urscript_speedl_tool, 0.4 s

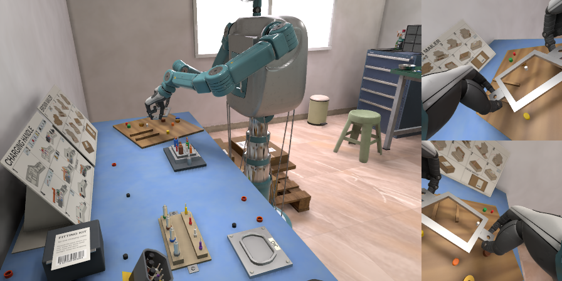R -268 440 1517, -1 98 -18, -100 0 2, 12, tips 15 28 124, 15 64 125, 7 45 63. L -270 442 1336, 1 99 17, 100 0 -2, 11, tips 15 -28 124, 15 -64 125, 7 -44 63. Base. Camera 554, -1 39 92, 100 2 0

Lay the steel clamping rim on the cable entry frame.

speedl(in_tool([-0.050, -0.079, -0.009, -0.05, -0.01, 0.21]), a=5) # right
rq_move(255) # right
set_thumb([0.000, 0.000, 0.000]) # right
set_index([0.000, 0.000, 0.000]) # right
set_middle([0.000, 0.000, 0.000]) # right
speedl(in_tool([0.049, 0.037, 0.009, -0.04, 0.00, 0.22]), a=5) # left
rq_move(255) # left
set_thumb([0.000, 0.000, 0.000]) # left
set_index([0.000, 0.000, 0.000]) # left
set_middle([0.000, 0.000, 0.000]) # left
set_base([0.000, 0.000, 0.000])
